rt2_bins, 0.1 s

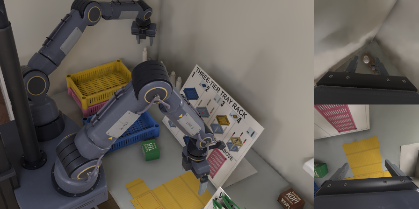R 418 -327 107, 0 0 -100, -15 -99 0, 110. L 686 412 170, 24 25 -94, 72 -69 0, 50. Base. Camera -212 -965 1238, 43 61 -67, 83 -55 4

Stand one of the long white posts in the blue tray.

0 128 128 128 128 128 128 0 128 127 116 128 128 128 140 128 128 128
